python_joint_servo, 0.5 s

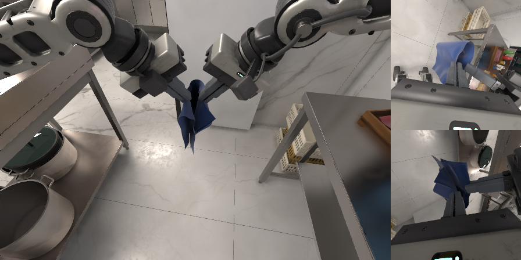R joints 126 37 -120 119 -76 36 81, 423 -23 240, 27 52 -81, 0 84 54, 2. L joints 84 41 -73 119 83 -69 83, 423 25 240, 27 -53 -81, 1 -84 55, 2. Torso joints 473. Base. Head 0 49. Camera 119 0 473, 66 0 -75, 0 -100 0
right.servo_j([2.194, 0.637, -2.099, 2.071, -1.328, 0.624, 1.412])
right.gripper.move(0.002)
left.servo_j([1.470, 0.715, -1.269, 2.075, 1.453, -1.201, 1.456])
left.gripper.move(0.002)
torso.move(0.473)
base.move(0.000, 0.000, 0.000)
head.move(0.001, 0.851)

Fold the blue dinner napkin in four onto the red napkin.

right.servo_j([2.199, 0.640, -2.101, 2.078, -1.333, 0.621, 1.419])
right.gripper.move(0.000)
left.servo_j([1.470, 0.717, -1.270, 2.084, 1.442, -1.199, 1.461])
left.gripper.move(0.001)
base.move(0.096, 0.011, 0.216)
head.move(0.003, 0.850)
